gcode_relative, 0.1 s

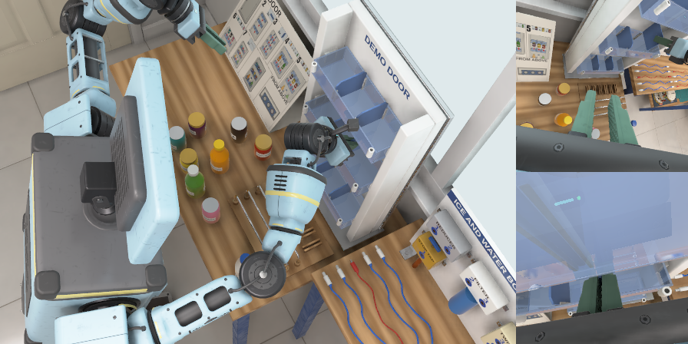R 649 140 425, 69 21 -70, 28 -96 -1, 3. L 367 404 527, 64 -33 -69, -8 -92 37, 18. Base. Camera 253 -499 1712, 11 42 -90, 98 -18 4

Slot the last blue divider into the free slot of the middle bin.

T1 G91 G1 X0.6 Y-0.8 Z-2.5 A-0.1 B0.2 C0.0 S0.0
